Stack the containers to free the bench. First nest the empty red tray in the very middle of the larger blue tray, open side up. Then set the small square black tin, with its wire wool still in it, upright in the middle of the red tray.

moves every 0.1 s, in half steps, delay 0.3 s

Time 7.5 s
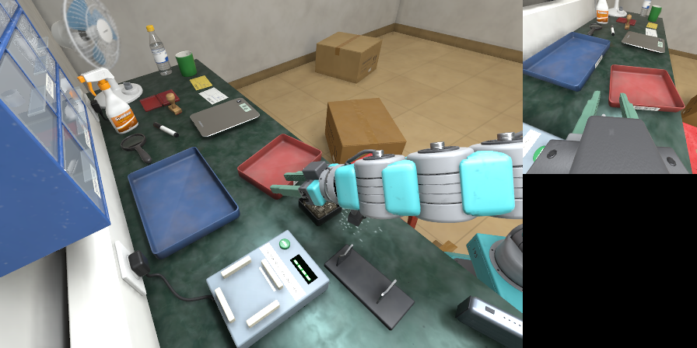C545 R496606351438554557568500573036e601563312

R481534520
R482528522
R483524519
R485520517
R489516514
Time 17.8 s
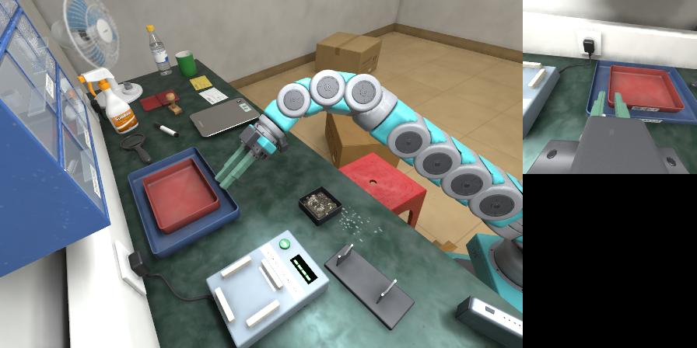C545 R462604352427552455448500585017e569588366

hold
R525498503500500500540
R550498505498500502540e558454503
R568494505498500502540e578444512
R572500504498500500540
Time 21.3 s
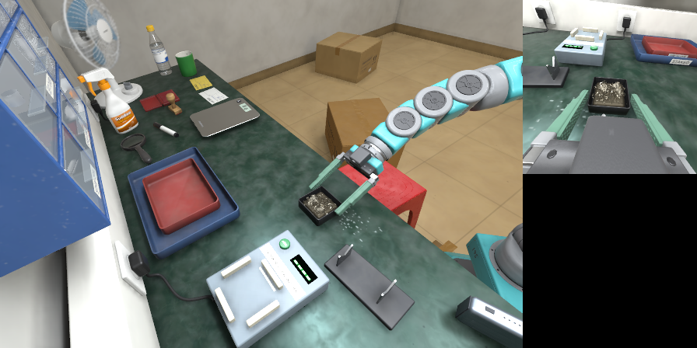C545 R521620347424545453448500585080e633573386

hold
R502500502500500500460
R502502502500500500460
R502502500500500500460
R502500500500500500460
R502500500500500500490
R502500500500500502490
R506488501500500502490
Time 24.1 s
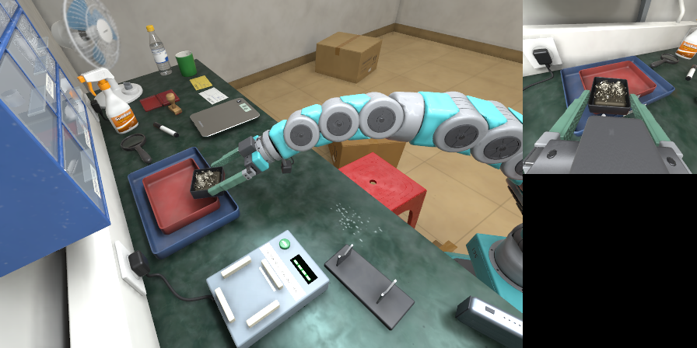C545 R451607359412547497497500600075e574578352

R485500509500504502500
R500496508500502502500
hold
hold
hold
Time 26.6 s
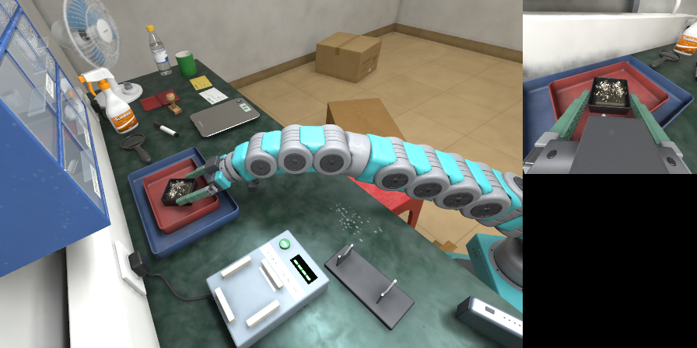C545 R433618362411545505506500600075e556598352

hold
hold
hold
hold
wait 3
R511494502
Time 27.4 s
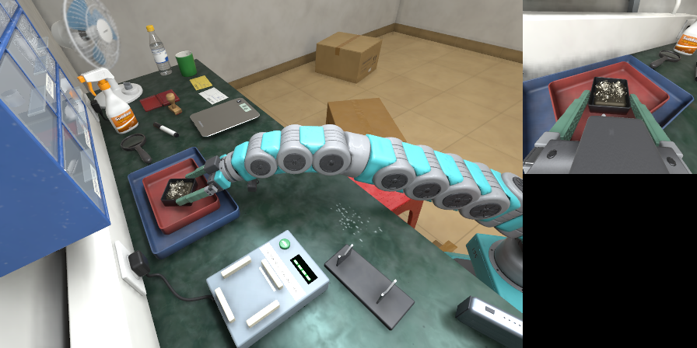C545 R433618362411545505506500600077e556598352

R524480499
R542462498
R557452497
R562442496
R564438496
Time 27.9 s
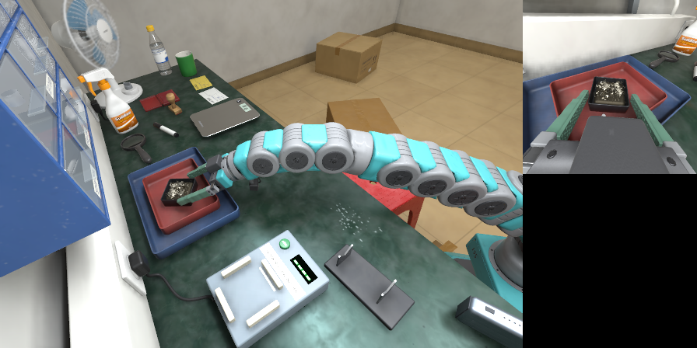C545 R437616361411545505506500600080e562591351

R564440496
R562440496
R558446497
R548454497
R534466498
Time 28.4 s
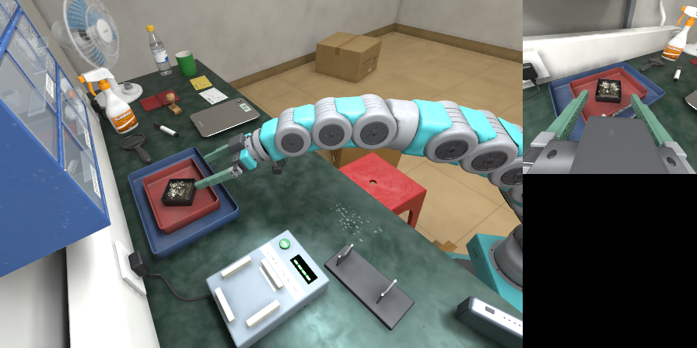C545 R453600361410544505506500600080e579572349

R516486499
hold
R500502500
hold
hold
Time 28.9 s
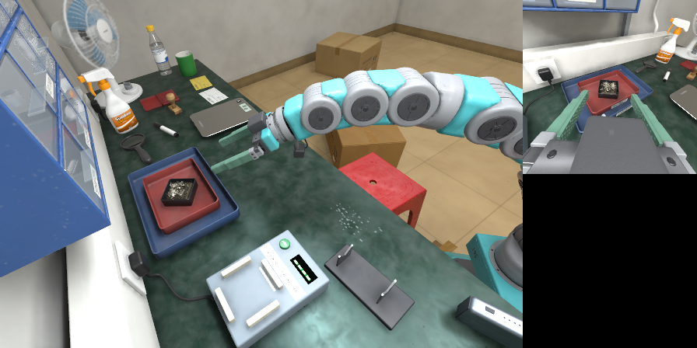C545 R462591360411545505506500600080e585567348

hold
hold
hold
hold
hold
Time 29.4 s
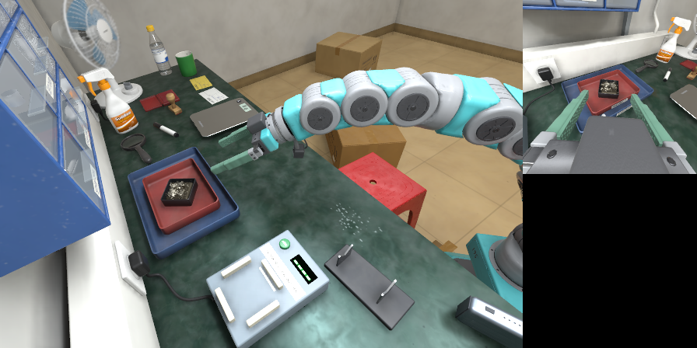C545 R462591360411545505506500600080e585567348

hold
hold
hold
hold
hold
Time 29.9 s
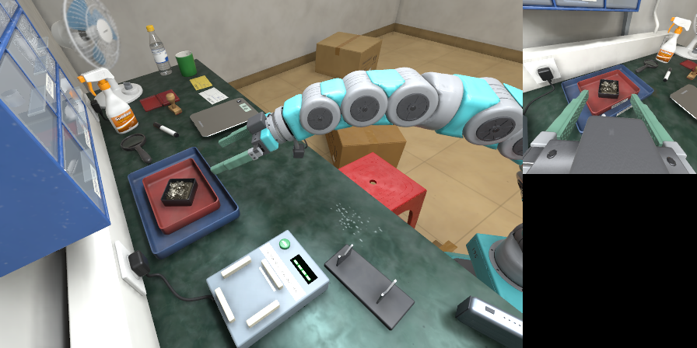C545 R462591360411545505506500600080e585567348

done
